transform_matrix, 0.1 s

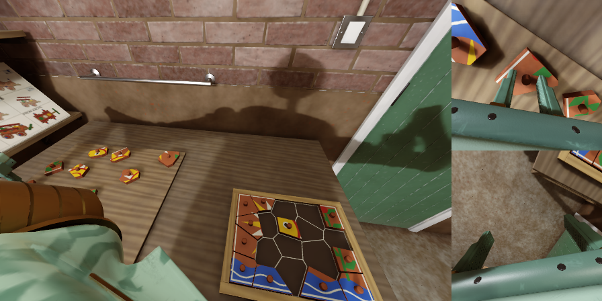R 402 -364 1000, 1 1 -100, 42 91 1, 110. L -23 803 841, 1 -1 -100, 66 75 0, 32. Base. Head 37 42. Camera 173 50 1286, 59 45 -67, 60 -80 0
right matrix: -0.909 0.417 0.007 0.402 0.417 0.909 0.006 -0.364 -0.004 0.008 -1.000 1.000; gripper: 0.110
left matrix: -0.748 0.664 0.013 -0.023 0.664 0.748 -0.006 0.803 -0.013 0.004 -1.000 0.841; gripper: 0.032
base: 0.000 0.000 0.000
head: 0.644 0.731

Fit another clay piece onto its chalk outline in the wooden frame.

right matrix: -0.909 0.417 0.006 0.402 0.418 0.909 0.006 -0.364 -0.003 0.008 -1.000 1.000
left matrix: -0.748 0.663 0.013 -0.022 0.663 0.748 -0.005 0.803 -0.013 0.005 -1.000 0.839
